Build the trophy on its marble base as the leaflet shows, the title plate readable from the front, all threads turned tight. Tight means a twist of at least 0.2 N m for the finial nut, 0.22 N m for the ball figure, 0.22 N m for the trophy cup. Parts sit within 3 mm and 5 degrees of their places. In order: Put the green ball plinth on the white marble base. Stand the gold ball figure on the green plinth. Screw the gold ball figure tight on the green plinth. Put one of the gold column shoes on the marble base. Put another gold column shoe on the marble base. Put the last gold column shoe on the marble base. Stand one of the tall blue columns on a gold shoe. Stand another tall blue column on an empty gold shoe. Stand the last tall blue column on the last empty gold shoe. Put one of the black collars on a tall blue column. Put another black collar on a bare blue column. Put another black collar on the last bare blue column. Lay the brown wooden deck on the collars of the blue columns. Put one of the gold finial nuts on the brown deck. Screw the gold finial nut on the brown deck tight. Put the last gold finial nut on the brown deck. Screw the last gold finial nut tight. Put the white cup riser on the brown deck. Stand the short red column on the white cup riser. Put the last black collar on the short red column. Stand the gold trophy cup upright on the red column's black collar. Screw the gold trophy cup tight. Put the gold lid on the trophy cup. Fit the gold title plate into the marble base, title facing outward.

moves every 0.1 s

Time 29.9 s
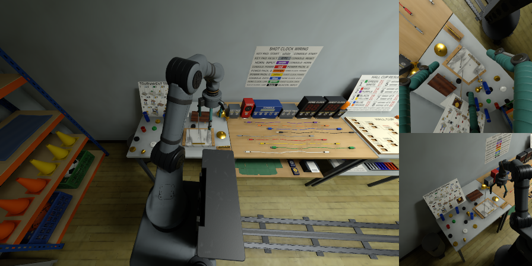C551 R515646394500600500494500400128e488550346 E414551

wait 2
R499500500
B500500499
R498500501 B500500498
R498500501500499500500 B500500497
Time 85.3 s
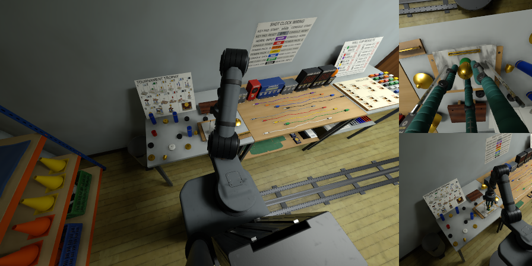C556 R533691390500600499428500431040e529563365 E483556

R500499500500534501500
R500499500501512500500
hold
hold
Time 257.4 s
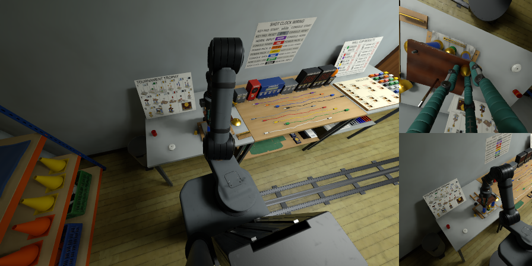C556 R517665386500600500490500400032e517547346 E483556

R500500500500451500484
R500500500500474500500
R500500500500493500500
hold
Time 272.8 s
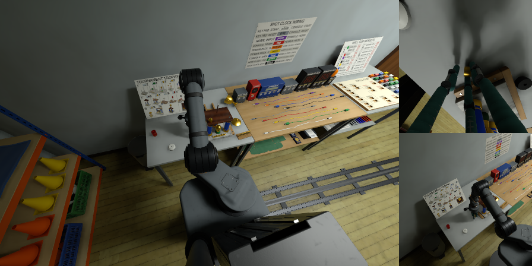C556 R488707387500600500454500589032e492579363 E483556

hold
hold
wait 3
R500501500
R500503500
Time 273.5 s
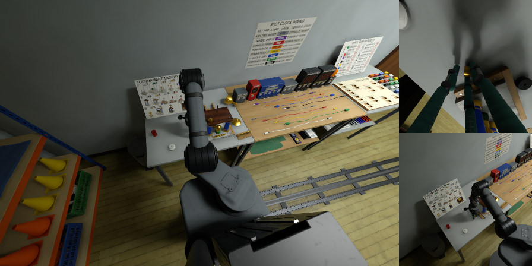C556 R488707387500600500455500589032e492579363 E483556

R500504500
R500505500
R500504500
R500500500
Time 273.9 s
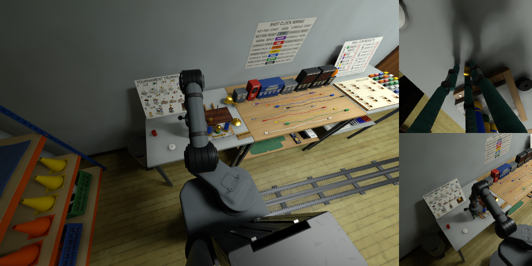C556 R488708387500600500455500589032e492580364 E483556

hold
R500500499
hold
hold
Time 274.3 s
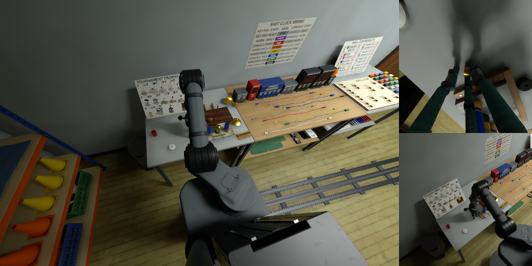C556 R488708387500600500455500589032e492580363 E483556

hold
R500500500500500500513
hold
hold
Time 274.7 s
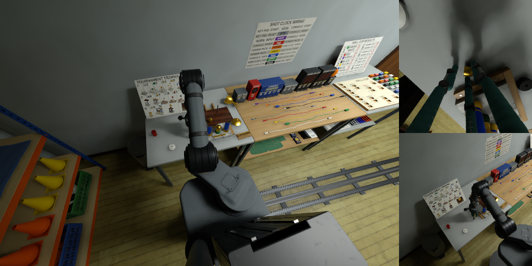C556 R488708386500600500455500589043e492580363 E483556

hold
R500498500
R500490501500502500500
R500480502500505500505
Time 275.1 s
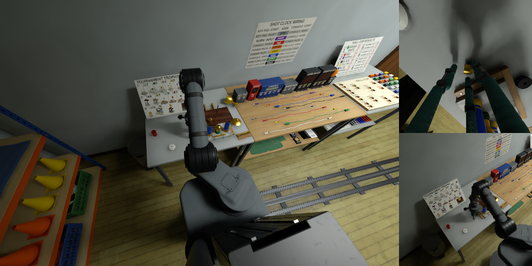C556 R488705387500600500457500590045e492578362 E483556

R502474506500515500500
R503473509500526500500
R504478511500531500500
R504486511500529500500
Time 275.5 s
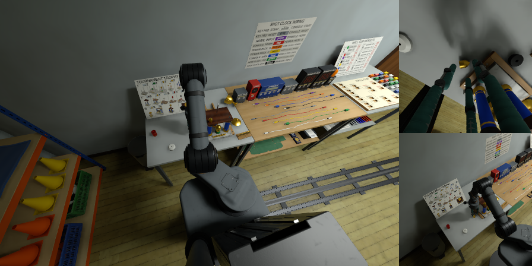C556 R490695391500600500493500600050e493571358 E483556

R503497508499521500500
R501506504499511500500
R500506502500504500500
hold
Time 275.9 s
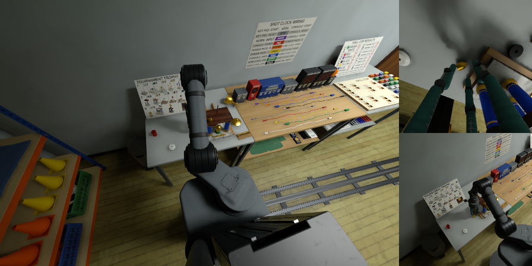C556 R490696392500600500509500600050e494573359 E483556

R500500500
hold
hold
hold
hold
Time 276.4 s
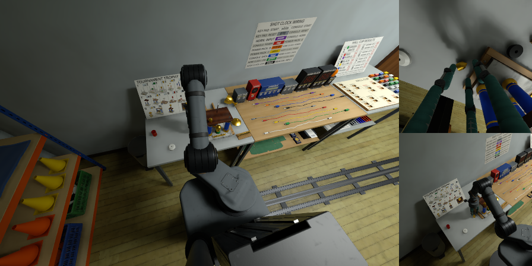C556 R490696392500600500508500600050e494573359 E483556

R500504499500511500500
R499509498500520500500
R499516499500521500500
R500520499500518500500
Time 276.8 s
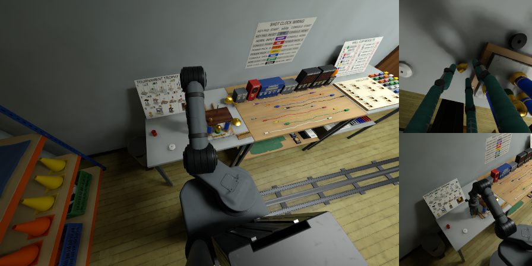C556 R490700392500600500530500595050e493576360 E483556

R500520499500511500500
R500516500
R500511500
R500507500501500500479
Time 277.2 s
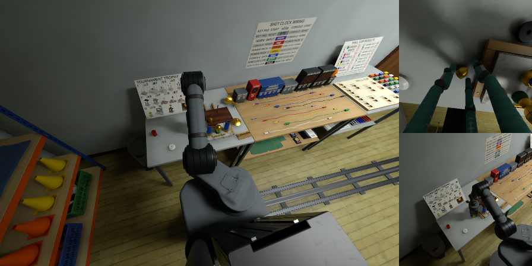C556 R490707392500600500540500592050e493582363 E483556

R500503500
hold
hold
hold
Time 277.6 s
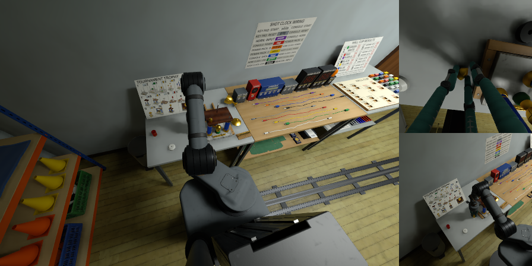C556 R490708392500600500540500592033e493582363 E483556

hold
hold
hold
R500486500500499500507
R500470500
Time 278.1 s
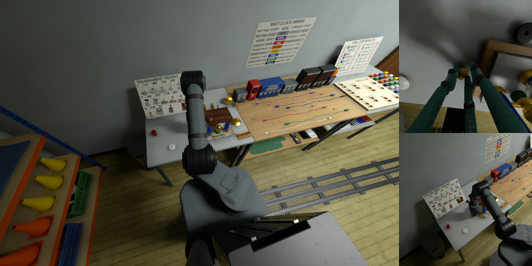C556 R490703391500600501539499592032e493580361 E483556

R500456499
R500449499
R500445500
R500445500
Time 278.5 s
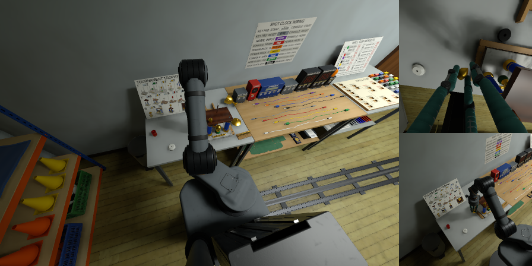C556 R490681392500600501539499592032e494565353 E483556

R500445500
R501445500
R503448500500499501500
R506454500502497504500
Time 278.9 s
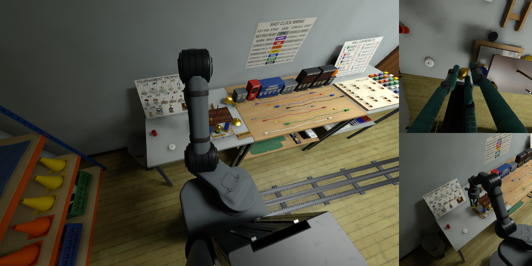C556 R491658392499600502538498593032e496553342 E483556

R515469501508491508500
R524484501513486512500
R527494501515485512500
R526498502515487511500
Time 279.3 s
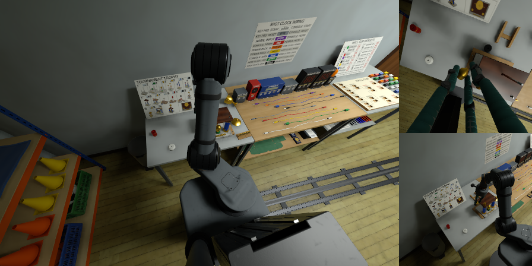C556 R500652392481596520521484597032e506545332 E483556

R524500502516487510500
R524500501516487509500
R524500501516488508500
R525500501518488508500
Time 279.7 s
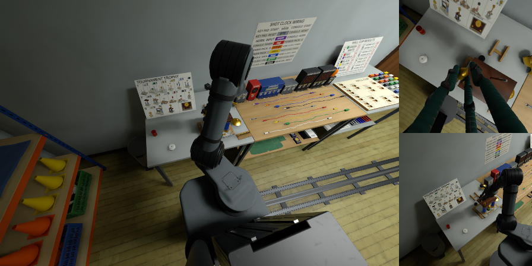C556 R510652392463585537507463593032e518544330 E483556

R526499502520488507500e535512505
R527499502522487507500e542517507
R528499500524487507500
R531499501525488506500
